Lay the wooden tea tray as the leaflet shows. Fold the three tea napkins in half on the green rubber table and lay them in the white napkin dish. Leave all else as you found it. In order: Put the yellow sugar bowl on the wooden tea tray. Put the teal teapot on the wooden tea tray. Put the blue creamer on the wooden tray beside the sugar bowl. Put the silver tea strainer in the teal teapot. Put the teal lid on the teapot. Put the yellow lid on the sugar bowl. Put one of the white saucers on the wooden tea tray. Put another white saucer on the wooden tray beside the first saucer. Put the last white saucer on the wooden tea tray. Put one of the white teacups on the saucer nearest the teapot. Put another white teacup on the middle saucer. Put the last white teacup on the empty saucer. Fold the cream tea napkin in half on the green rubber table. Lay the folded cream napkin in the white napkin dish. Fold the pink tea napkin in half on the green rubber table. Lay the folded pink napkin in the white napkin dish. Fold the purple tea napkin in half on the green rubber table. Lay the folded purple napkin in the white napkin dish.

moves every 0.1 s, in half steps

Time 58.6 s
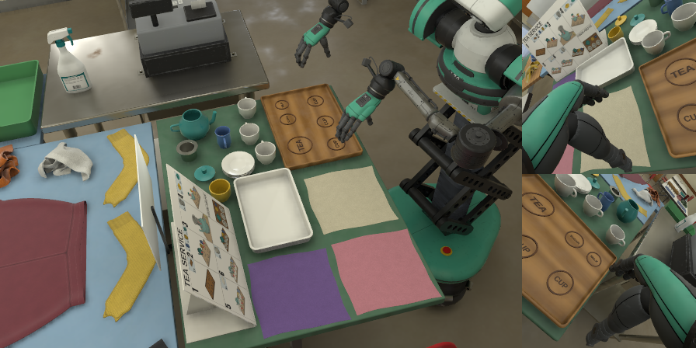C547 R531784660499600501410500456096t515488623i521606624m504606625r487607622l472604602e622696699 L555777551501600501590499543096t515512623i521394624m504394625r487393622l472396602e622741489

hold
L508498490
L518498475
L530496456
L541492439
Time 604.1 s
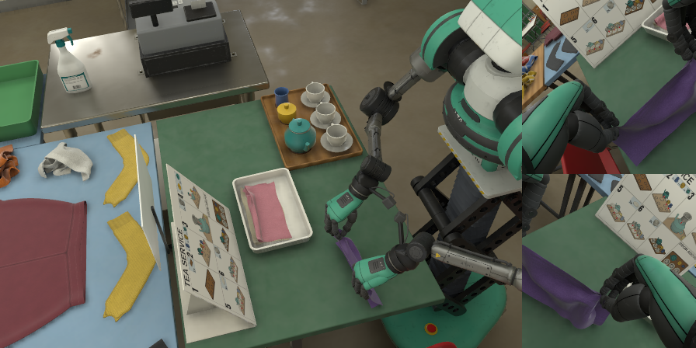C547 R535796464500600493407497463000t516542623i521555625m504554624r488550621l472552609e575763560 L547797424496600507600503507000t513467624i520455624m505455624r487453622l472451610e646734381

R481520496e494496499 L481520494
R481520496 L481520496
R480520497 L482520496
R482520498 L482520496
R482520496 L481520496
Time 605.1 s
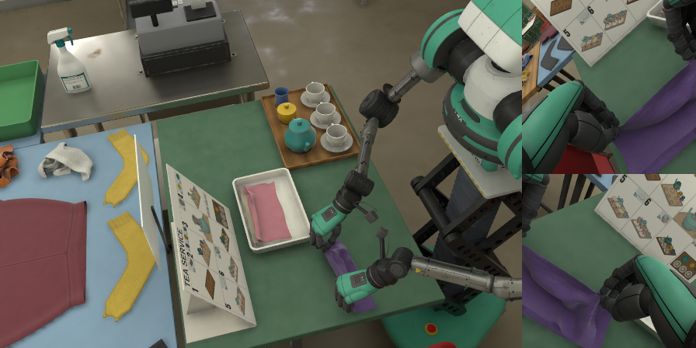C547 R524807462499600492407496463000t516542623i521555625m504554624r488550621l472552609e574762557 L535809421496600507600504507000t513467624i520455624m505455624r487453622l472451610e639744386

R479516495 L477514493
R476514497499502504500 L477514495
R475514494 L479514495497500503500
R477514495502500502500 L477514495
R477512495 L477514493
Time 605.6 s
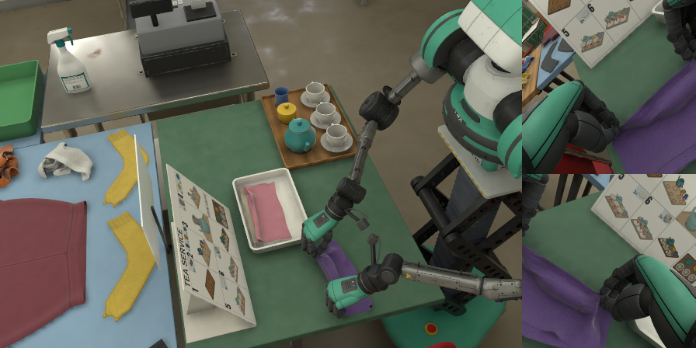C547 R518811460496600492407494463000t516542623i521555625m504554624r488550621l472552609e573762553 L530812419493600506600506507000t513467624i520455624m505455624r487453622l472451610e635747389

R477512495500500502500 L477512495
R476512497 L477510495
R480508497 L481508496
R486504497 L486506497
R492502498 L492502498
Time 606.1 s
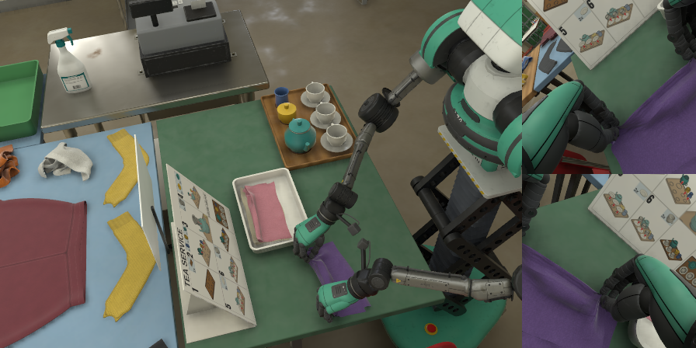C547 R512814459496600492407493463000t516542623i521555625m504554624r488550621l472552609e572760550 L524816418493600506600507507000t513467624i520455624m505455624r487453622l472451610e630750392

hold
hold
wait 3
R502500502
hold
R500500502
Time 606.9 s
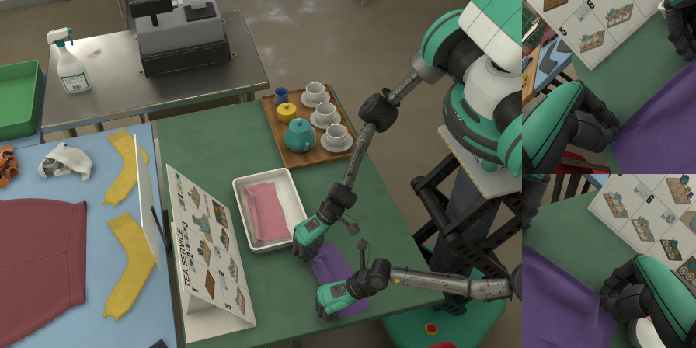C547 R511814459496600492407493463000t516542623i521555625m504554624r488550621l472552609e572760550 L523816418493600506600507507000t513467624i520455624m505455624r487453622l472451610e630750392

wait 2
Lt503483494
Rt501506498i499496498m500501500r499505501l500505501 Lt503489496i500501499m499496500r500495501l499495500
Rt500493501i499506500m500509501r499512501l499513501 Lt502500500i501487503m499488501r500489500l498485501
Rt499484502i500513500m500514501r500515500l500516500 Lt501508501i501480502m500478502r499481500l500479500
Rt499481502i500515501m500513501 Lt501511502i500480501m500482501r500486500l501484500
Rt499487501i500510500r501509500l501508499 Li500484500m500486500r501492499
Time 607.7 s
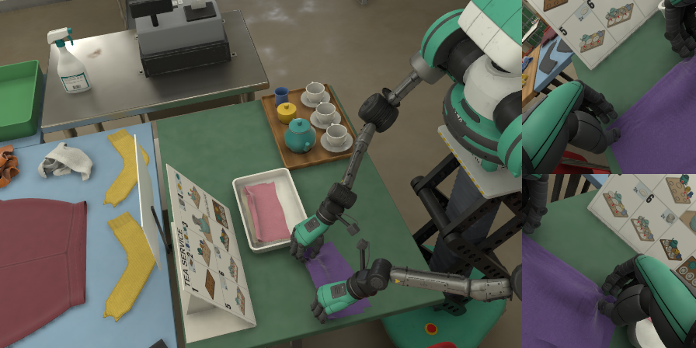C547 R511814459495600492407493463021t515530624i521566625m504566625r487564621l472566609e572760550 L523816418493600506600507507020t515472624i521438626m504437626r487437622l471432610e630750392

Rr500506500l501506500 Lt500504500i500493499r501493500l501496499
Lm500497500
Rl500502500
Ll500499500
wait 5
R498498500 L498498500
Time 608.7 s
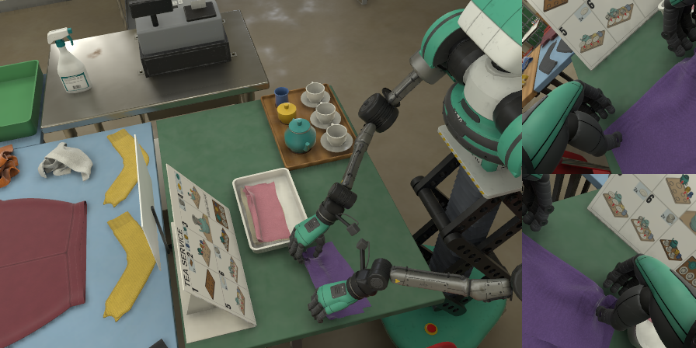C547 R511814459495600492407493463031t515524624i521570625m504569626r487570621l472572609e572760550 L523816418493600506600507507030t515476624i521431625m504431625r488430622l472428609e630750392

R494496499 L494496499
R492492498 L492492498
R492490498 L492490498
R492488498e490490500 L492488498
R494484499 L494484499
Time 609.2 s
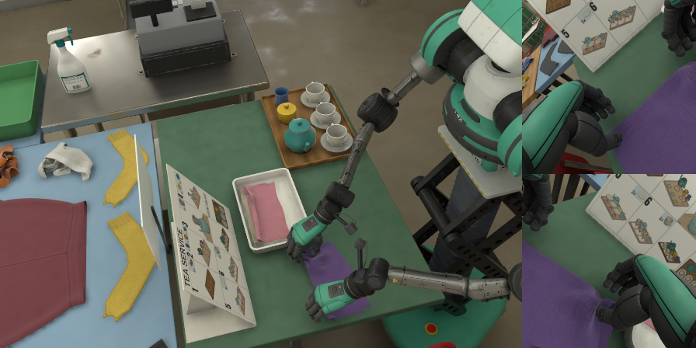C547 R509812459496600492407493463031t515524624i521570625m504569626r487570621l472572609e571759549 L521814417493600506600507507030t515476624i521431625m504431625r488430622l472428609e629749392

R496482501 L496482499
R498484500 L500484500
R500490500 L500490500
hold
hold
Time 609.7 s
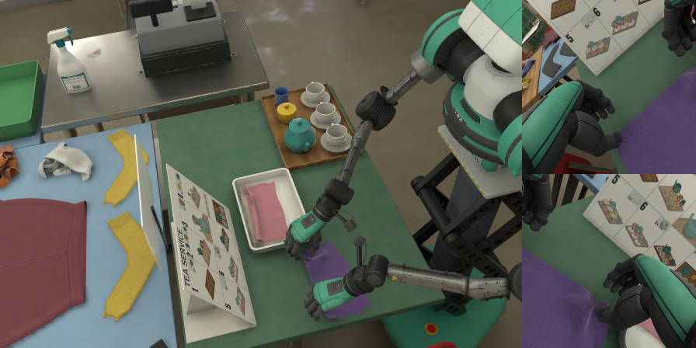C547 R509809459495600492407493463031t515524624i521570625m504569626r487570621l472572609e570758550 L520811417493600506600507507030t515476624i521431625m504431625r488430622l472428609e628748392

hold
R504500501500500498500 L508500502500498498500
R510498502501500496500 L514500503501498496500
R518498504501500494500 L519498504501500494500
R521498505504500493500 L523498507502500492500e507488489
R521498507504500491500 L526498510500498492500
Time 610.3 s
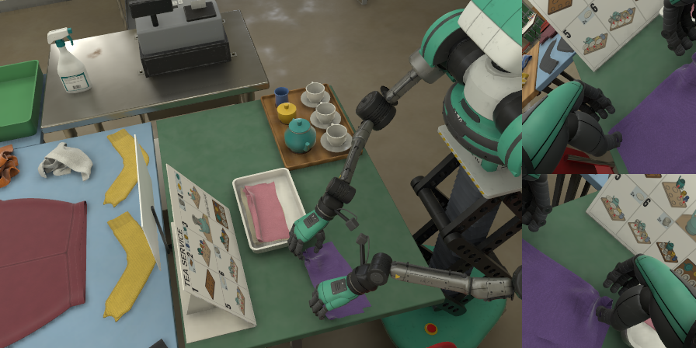C547 R512809459500600493407497463031t515524624i521570625m504569626r487570621l472572609e570759550 L525811418497600507600502508030t515476624i521431625m504431625r488430622l472428609e630747390

R521498507502500490500 L527498508500498492500
R521498507504502491500 L527500508500500492500
R521498507504502491500 L527500508502500492500
R521496505502500490500 L527500508502500490500
R521498507504500491500 L527498508500498490500
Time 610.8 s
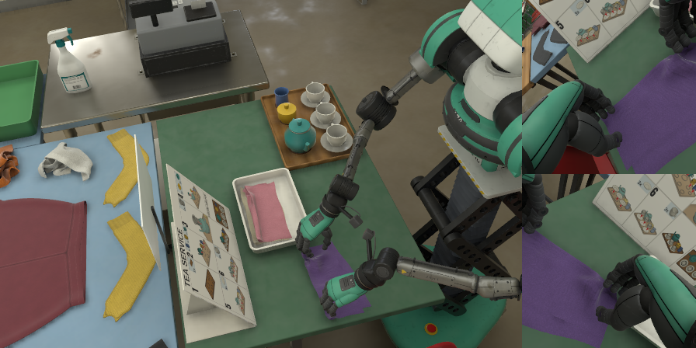C547 R518809461508600496407506464031t515524624i521570625m504569626r487570621l472572609e571759551 L531811420504600507600496509030t515476624i521431625m504431625r488430622l472428609e633745389

R521498507504502491500 L527498508500498492500
R519500504502502492500 L527500508500500492500
R518504504501500494500 L525502508502500490500
R518510504503500495500 L523504507502498492500
R516516504 L519510506501500496500
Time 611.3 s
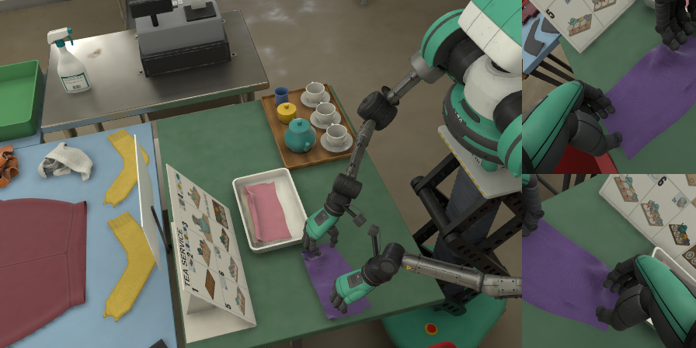C547 R524810463515599499407514465031t515524624i521570625m504569626r487570621l472572609e572760552 L539811423512599508599487510030t515476624i521431625m504431625r488430622l472428609e635744387

R512518503 L516518504
R510518502 L514524503
R510520502 L514524503
R508518502 L510520502
R506512501 L506514501
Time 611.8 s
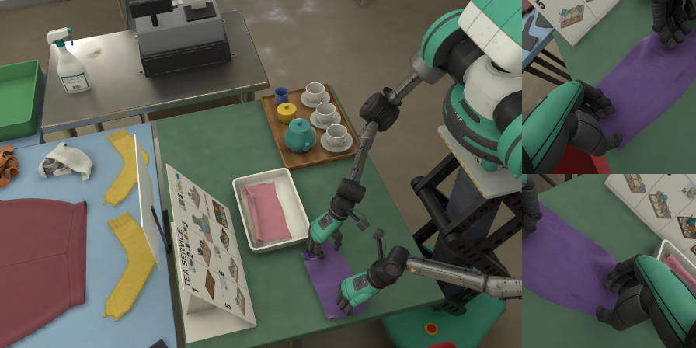C547 R527815463515599499407514465031t515524624i521570625m504569626r487570621l472572609e574762552 L543816424513599508599486510030t515476624i521431625m504431625r488430622l472428609e637745388

L504506501
L502502500
hold
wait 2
R500500500
R500502500 L500500500
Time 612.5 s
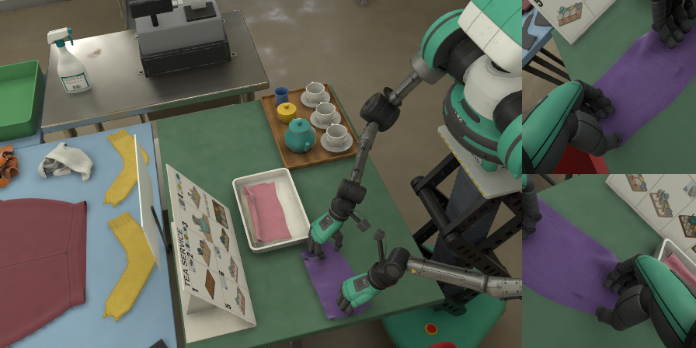C547 R527816463515599499407514465031t515524624i521570625m504569626r487570621l472572609e574762552 L544818424513599508599486510030t515476624i521431625m504431625r488430622l472428609e637745388

hold
R502502500 L500502500
R503502503 L502502502
R505504505 L507502506
R506502508 L511502507
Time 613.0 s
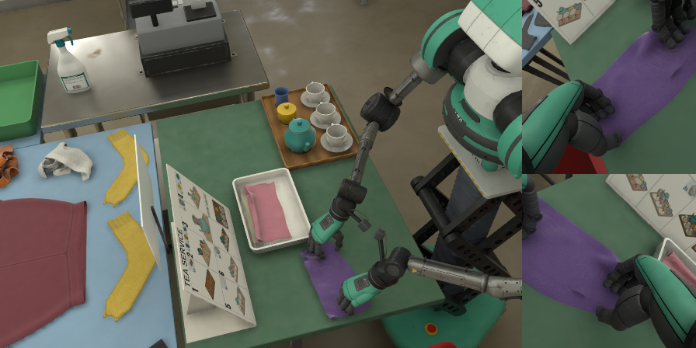C547 R527816464515599499407514465030t515524624i521570625m504569625r487570621l472572609e574762553 L544818424513599508599487510030t515476624i521431625m504431625r488430622l472428609e638746388

R508502508 L513502507
R511502507 L513502507
R509502506 L512500509
R509502506 L511500507
R508502508 L511500507
